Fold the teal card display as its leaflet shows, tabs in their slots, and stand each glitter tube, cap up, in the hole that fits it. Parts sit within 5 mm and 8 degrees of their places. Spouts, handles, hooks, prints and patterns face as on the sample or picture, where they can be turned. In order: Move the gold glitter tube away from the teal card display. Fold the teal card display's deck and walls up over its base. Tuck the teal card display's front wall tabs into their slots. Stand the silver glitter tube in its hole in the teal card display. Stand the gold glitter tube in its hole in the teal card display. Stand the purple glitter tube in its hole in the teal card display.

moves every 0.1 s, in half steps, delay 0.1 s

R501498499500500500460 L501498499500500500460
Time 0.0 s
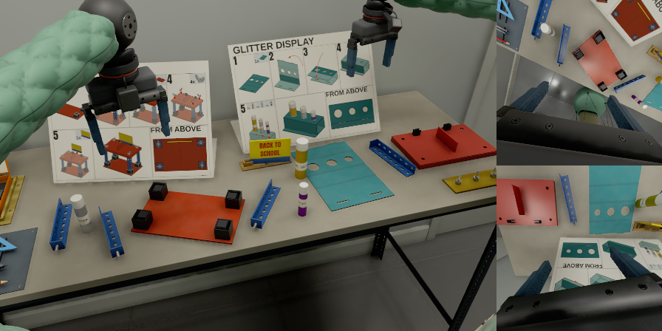C537 R575616506500600500412500453110e692578462 L444605411500600500588500547110e412570290

R502500496499502501460 L507500502500500500460
R502502490497506503460 L518502508500500500460
R504508483494514502460 L537508521500502500463
R504516475490520504460 L556516533500504500500
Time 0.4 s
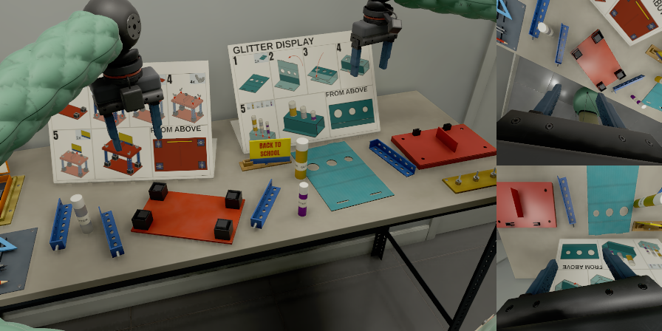C537 R574616505499600499411499455073e693579462 L446606412500600500588500547055e412569291

R506524468486526505461 L572524545500506500500e514480570
R505528461484532506500 L586528555500506500500e519476582
R504528459483534507500 L593528557e521480591
R504528456483536507500 L597530558500506500500e525484598
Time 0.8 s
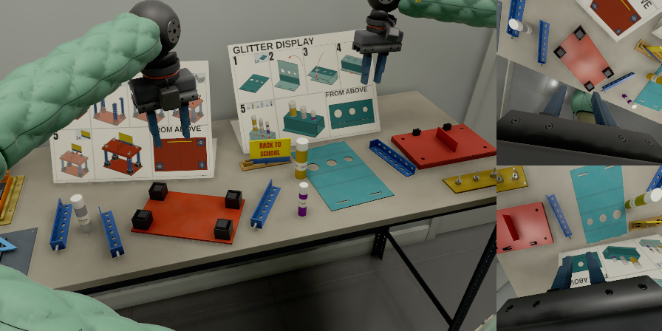C537 R575622498494599489404492475027e696581461 L462612422500600500590500544047e415565302

R504528456483536507500 L594530558501506499500e528486598
R501528456483536507500 L593532557501506499500e531488598
R501528456480536507500 L593530557501506499500e535490603
R503528458481534509500 L591530558500506500500e538494603
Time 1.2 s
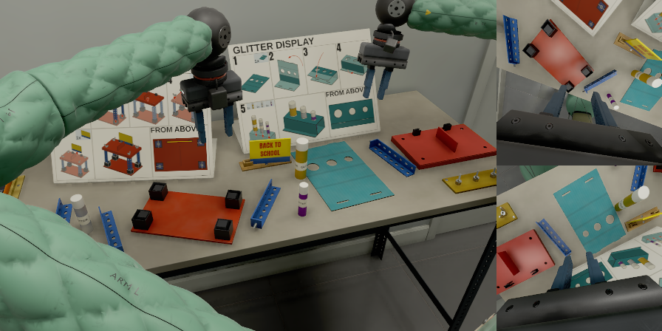C537 R575628490485597480401485502027e702586460 L482619434500600500592500540047e421561320

R503528458483536507500 L593532559501506501500e542498605
R501526459483534507500 L591532558503506500500e545502599
R498526456481536506500 L591532558501506499500e549504601
R498526459483534507500 L589528555501506499500e551508599
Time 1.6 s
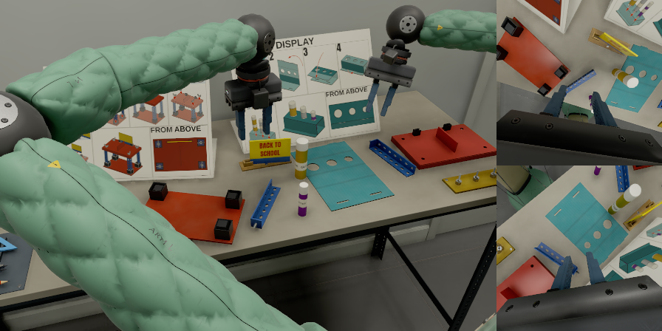C537 R576635481473592472406482529027e710591457 L502626447499600500593501536047e430559340

R500526457483534507500 L589530555501506499500e553512600
R501528459483536507500 L589532555501506499500e558514596
R501528459483536507500 L578534549e554518588
R500526460483536507500 L563530538500504500500e544520571
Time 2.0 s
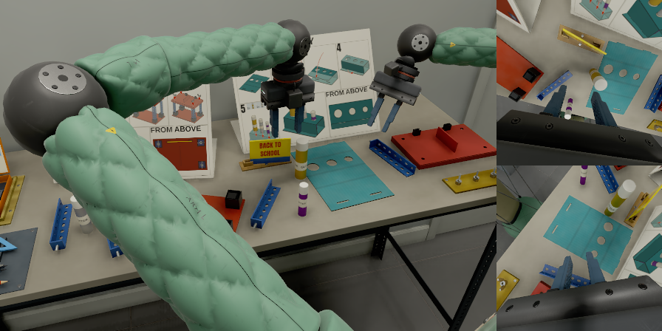C537 R576641474463588469416482551027e717596454 L518632458500600500595500533047e441559358

R500524460483534507500 L538522522e529520551
R500526460481536509500 L521518511e516518534
R500526460483536507500 L507508505
R500528460481536506500
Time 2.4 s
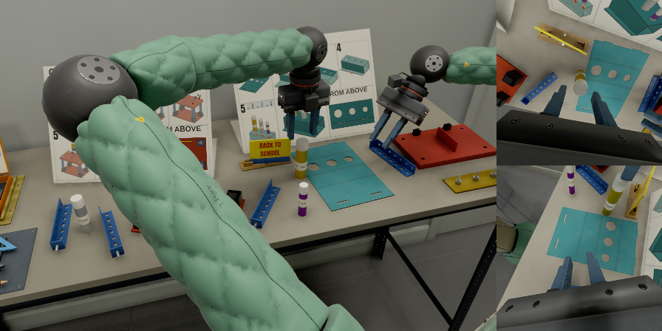C537 R576648465448580470436487576027e725601450 L528638464500600499595500531047e448561368

R501528462483534507500
R499528463483534507500
R498528467484530506500
R493534468486526505500
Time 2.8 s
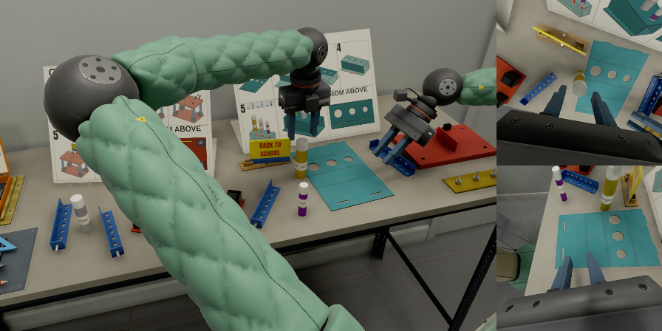C537 R576654458437574475458495590027e732607445 L528638464500600500595500531047e448562368

R490536477491518505500e500508500
R487534482496512501500
R488522489499506501500
R493510493
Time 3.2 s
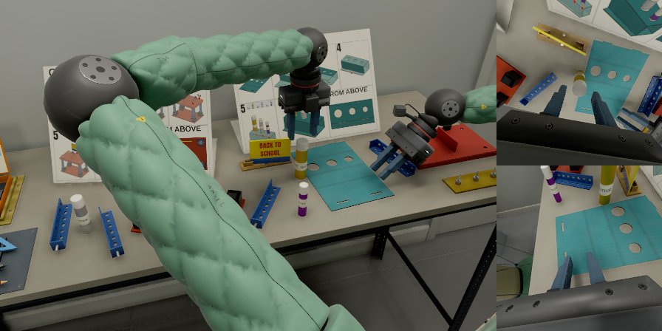C537 R574662454433571478469500595027e734608443 L528638464500600500595500531047e448562368

hold
R500496497
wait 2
L499498496
R499494496 L498496494
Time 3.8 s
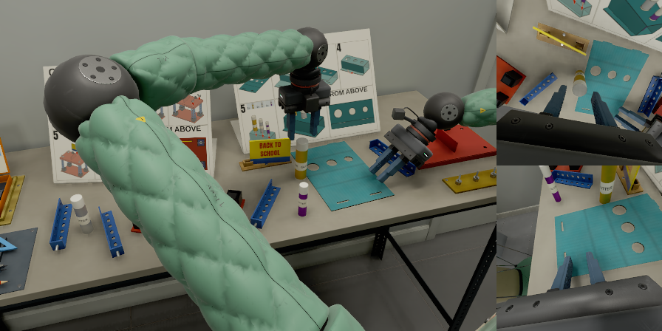C537 R573663454432570478469500595027e734609444 L528638464500600500595500531047e448562368

R498494494 L498494494
hold
hold
hold
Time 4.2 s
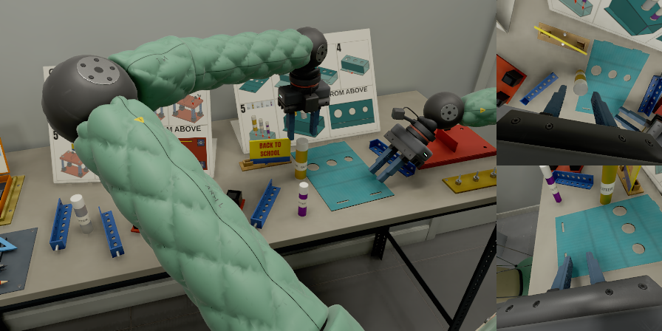C537 R573662453432570478469500595027e734609444 L528638464500600500595500531047e448561368

L501506499501500499497
L503514497
L503528497
L503536497
L503540497e504522520
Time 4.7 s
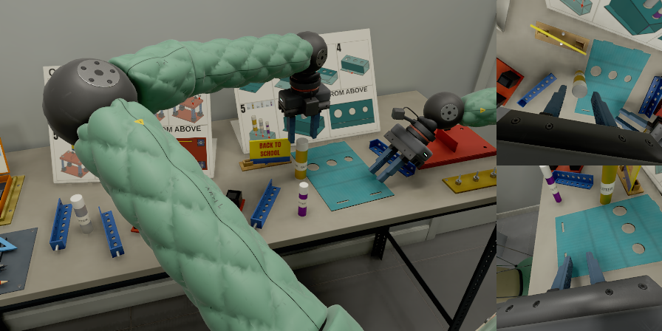C537 R573662453432570478469500595027e734609444 L528641464500600500595500531047e447563369

L500534497
L500524497501500501497
L497516497
L500510497500500500497
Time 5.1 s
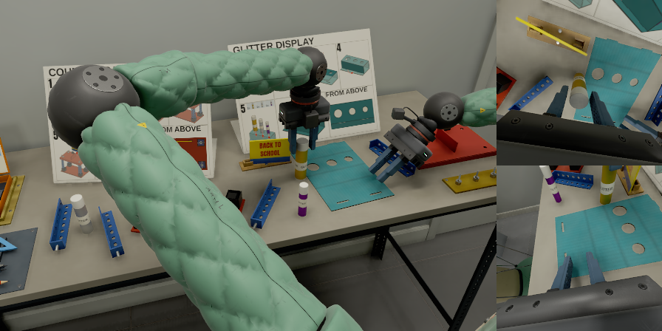C537 R573662453432570478469500595027e734609444 L529649464500600500595500531041e447566370

L499508499
L500504497500500500497
hold
L500496497500500500497
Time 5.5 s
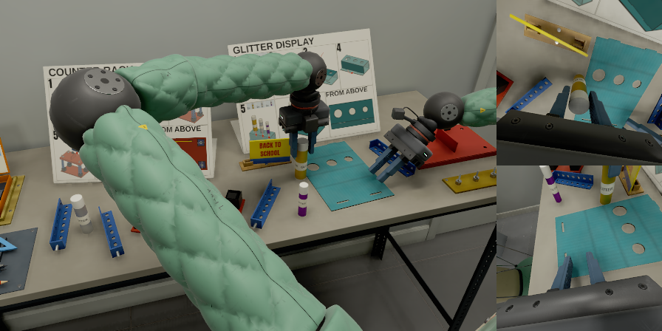C537 R573662453432570478469500595027e734609444 L529651464500600500595500531035e447567371

hold
L499498499500500500497
hold
L500498497501500499497
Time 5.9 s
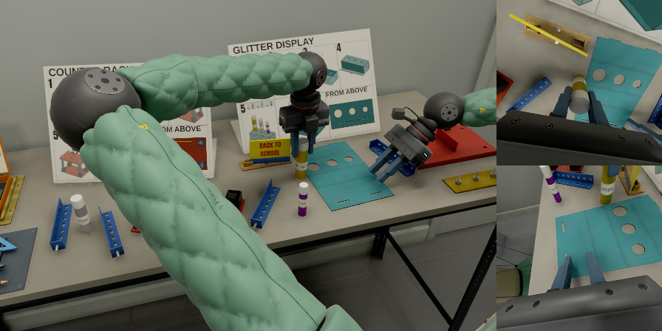C537 R573662453432570478469500595027e734609444 L529651464500600500595500531030e447567371

hold
L499498496500500500500
L497496497
L497488497
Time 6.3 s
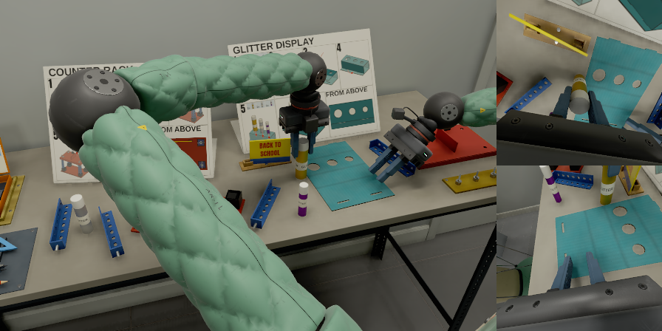C537 R573662453432570478469500595027e734609444 L529651464500600500595500531029e447567371

L493480498
L475474498
L455474497e487502485
L439486498e480508480
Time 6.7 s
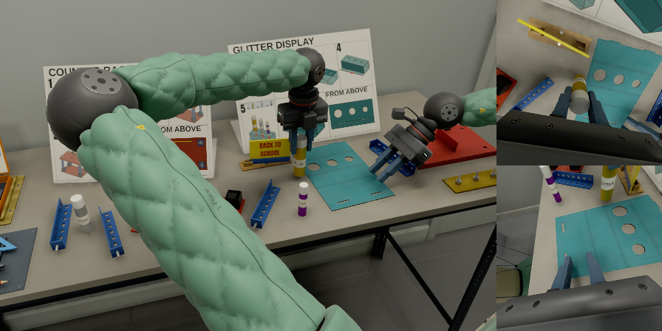C537 R573662453432570478469500595027e734609444 L527648464500600500595500531029e446567369

L438502499e477518486
L456514499e485522498
L479520497
L495516497
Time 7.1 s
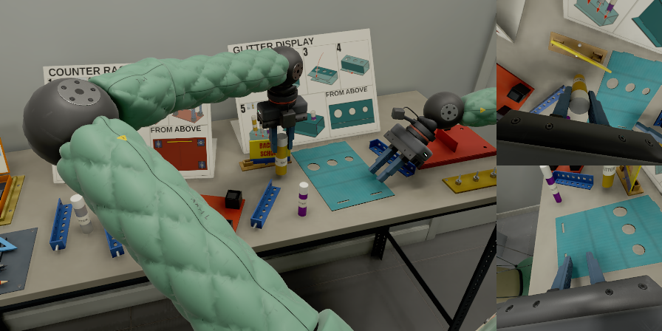C537 R573662453432570478469500595027e734609444 L515648464500600500595500531029e441568365

L497508497
hold
hold
L500498497
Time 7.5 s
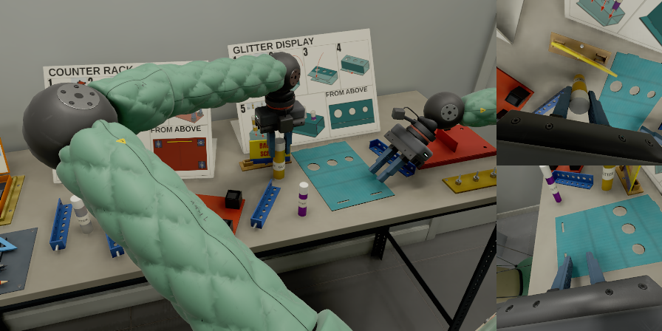C537 R573662453432570478469500595027e734609444 L514651464500600500595500531029e440569365

hold
L500498497500500500513
hold
hold
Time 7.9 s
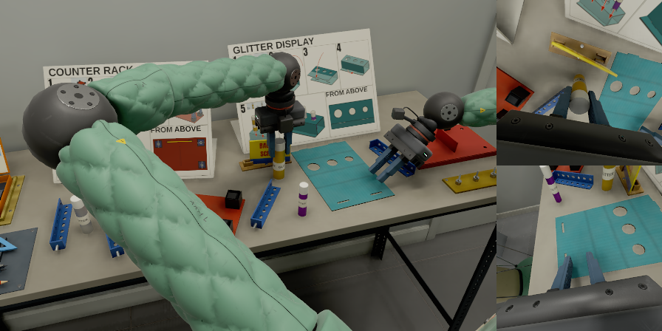C537 R573662453432570478469500595027e734609444 L514651464500600500595500531029e440569365

hold
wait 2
L499496499
L499490499
L500482497
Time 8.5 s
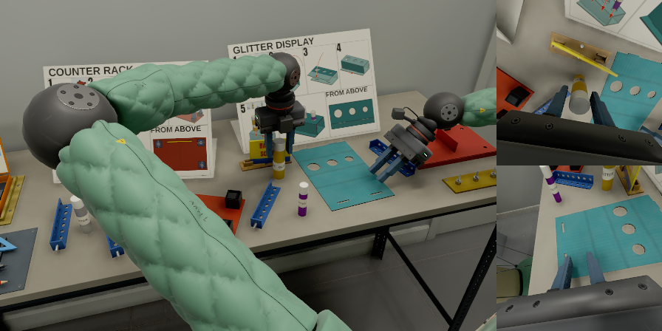C537 R573662453432570478469500595027e734609444 L514651464500600500595500531042e440569365

L500462497
L503444497e510484502
L517436504e521478511
L536442511e533480525
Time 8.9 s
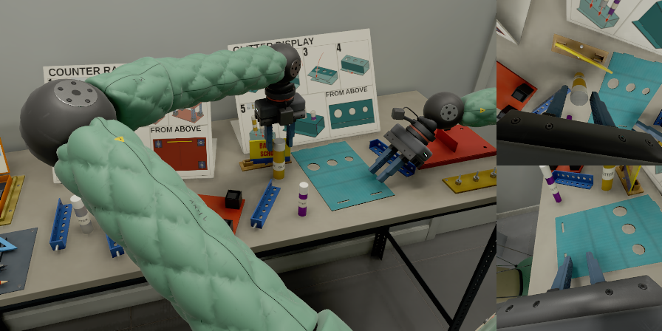C537 R573662453432570478469500595027e734609444 L514646465500600500595500531042e441566363

L560468519e545492545
L579498526e554504561
L584528532e558516572
L582552529e556528576
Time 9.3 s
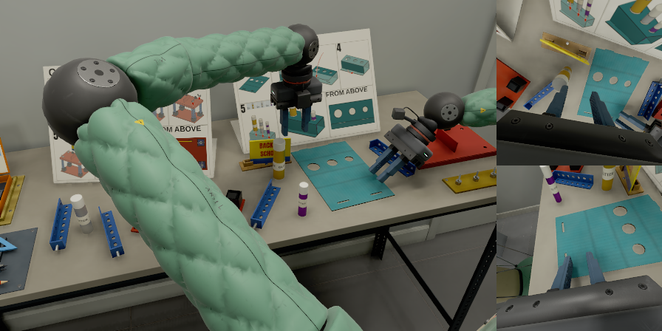C537 R573662453432570478469500595027e734609444 L526638468500600500595500531042e449562370

L571572523e548538570
L560580519e543544564
L540578512e529546551
L524570506e519544539
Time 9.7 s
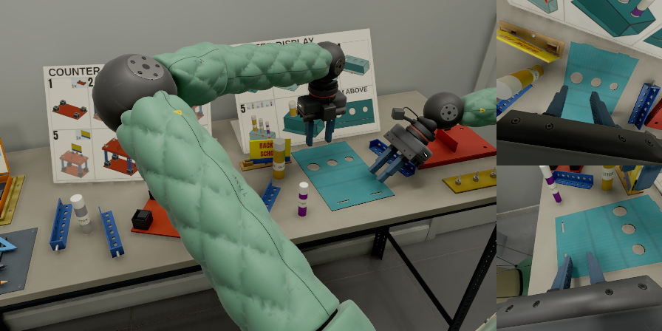C537 R573662453432570478469500595027e733609444 L542652474500600499595500531042e459568382

L510550499e510536526
L501528499e507524517
L497510497e503520513
L499502496e504514510
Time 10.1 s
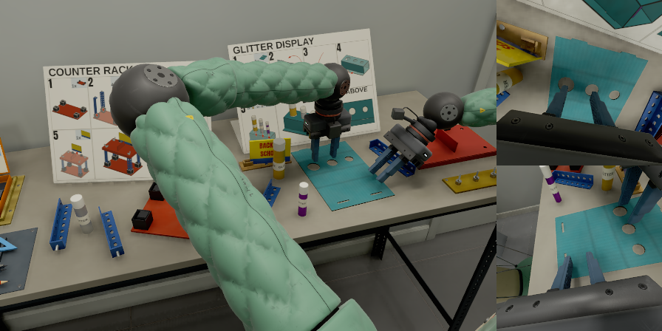C537 R573662453432570478469500595027e733609444 L545664475500600500595500531042e461573387

hold
hold
R500502497 L500504500
R500510497 L500512500
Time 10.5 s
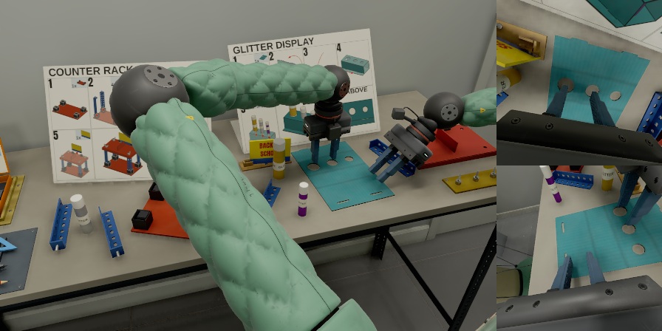C537 R573662453432570478469500595027e734609444 L545664475500600500595500531042e461573387

R500514497 L501520499
R500514497 L500520497
R500510497 L500516497
L499508499
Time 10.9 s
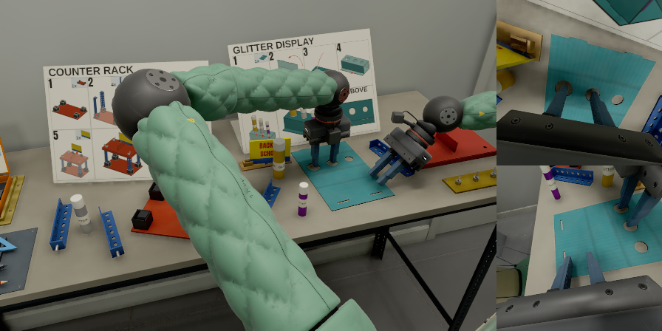C537 R573665453432570478469500595027e734610444 L545668476500600500595500531042e461575388

hold
hold
L500498497500502500497
hold
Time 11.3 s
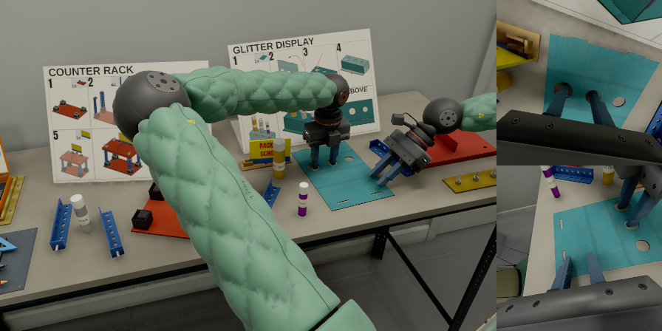C537 R573666453432570478469500595027e734610444 L545669476500600500595500531042e461576388

L500496497
L500496497500500500497
hold
L497496497500500500497
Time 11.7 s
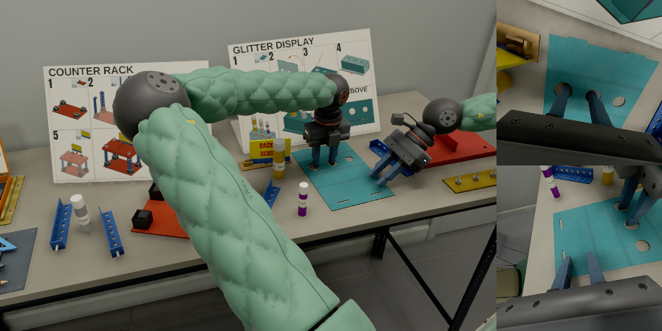C537 R573666453432570478469500595027e734610444 L545669476500600500595500530036e461576388

hold
L500498497500500500497
L500498497
L500498497501500499497
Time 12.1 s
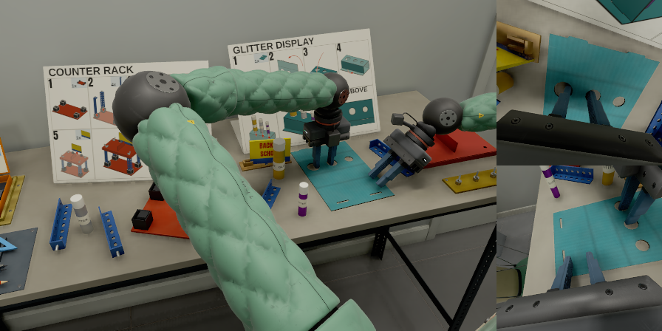C537 R573666453432570478469500595027e734610444 L545669476500600500595500530031e461576388

hold
hold
R499500499 L499496499501500501500
R499506499500500497500 L499494499505500503500
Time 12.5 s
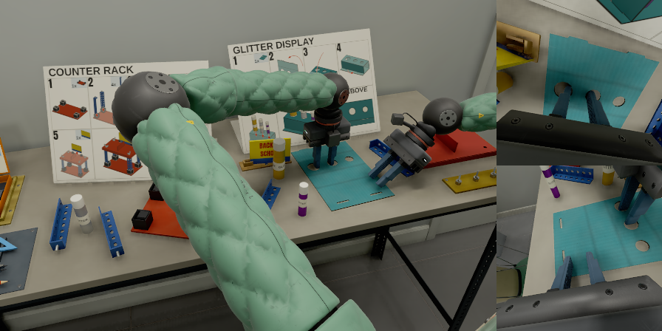C537 R573666453432570478469500595027e734610444 L545669476500600500595500530031e461576388

R500508497 L500486497515500505500
R499506496 L500478494525500507500e506468489
R499506496 L500470494532500509500e508454482
L502468493535500512500
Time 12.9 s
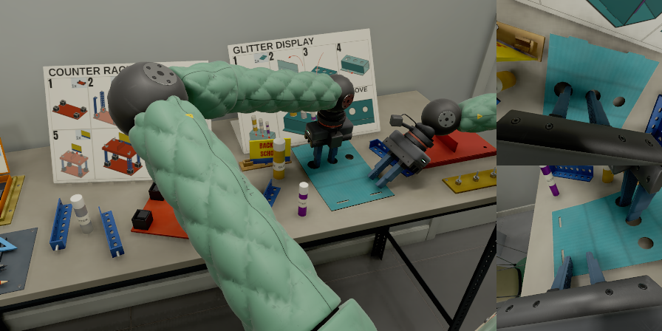C537 R573667453433571478469500595027e733610444 L545667475496599513595500530031e461572386

L502468490536500514500
L504466489538500512500
R499506499500502500500 L504466486538500512500
L504466486538500512500
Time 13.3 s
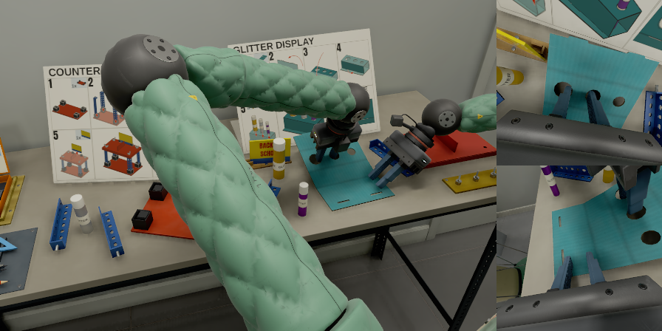C537 R573667453433571478469500595027e733610444 L546661474487591539595500531031e463560380

L505468482538502512500e519464488
L505470482536502511500e517472493
L506472479536502511500e516482497
L506476479538500512500e514492504
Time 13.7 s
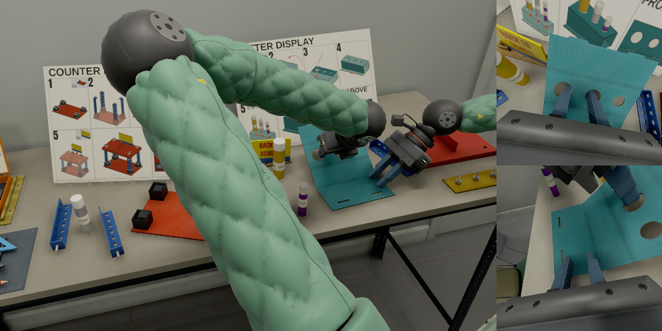C537 R573667454432570478469500595027e733610444 L547656471480576562595500531031e466551376

L506476476538500512500e516496510
L509478476535500512500e518500514
L507482481528502510500e516502515
L505488485518502505500
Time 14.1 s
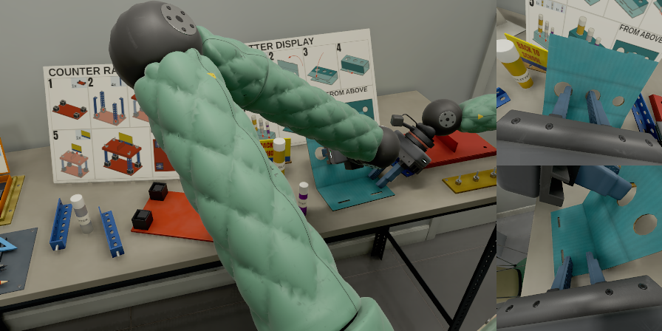C537 R574667454432570478469500595027e733610444 L548652467474555579595500531031e469548377

L502492490508500503500
hold
hold
L502496496500500500512
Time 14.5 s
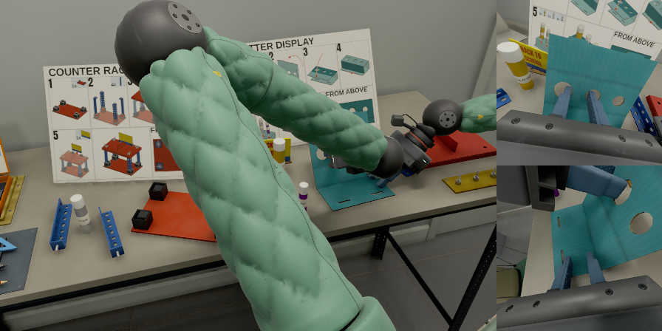C537 R574667454432570478469500595027e733610444 L548651466473550583595500531031e471548378

L500494494
hold
L499498496
hold
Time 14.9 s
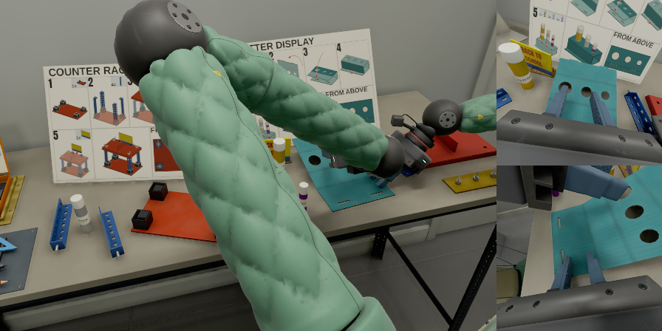C537 R573667454432570478470500595027e733610444 L548650465473550583595500531043e471548378

hold
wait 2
L497496505492500497540
L492496515483500493540
L486496526474500491540e488500489
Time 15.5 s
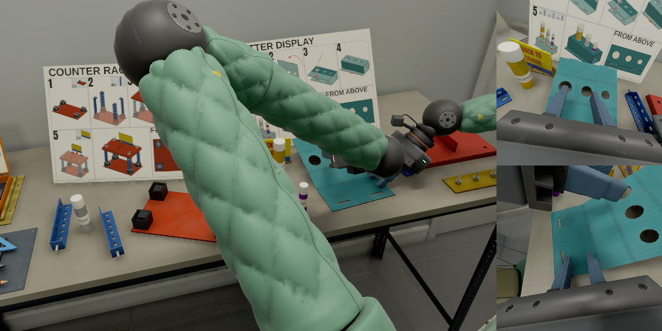C537 R573667454432570478470500595027e733610444 L548651466474552581595500531043e470548377

L482498532467498489540e489500491
L481494536463498485540e490504495
L482494534463500485500
L484494536463500485500
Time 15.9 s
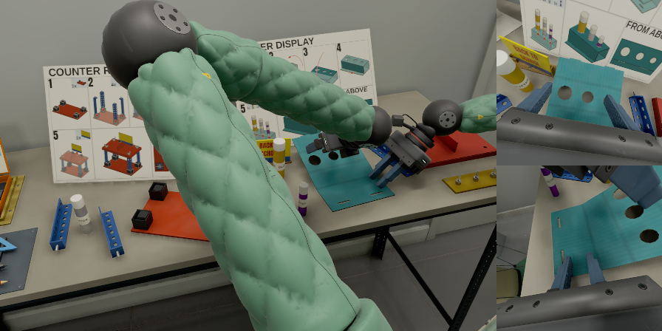C537 R573667454432570478470500595027e733611444 L545651472477570567595500532108e467547374

L486494536461500486500
L496494538461500486500
L510492542462500488500
L523494547462498488500
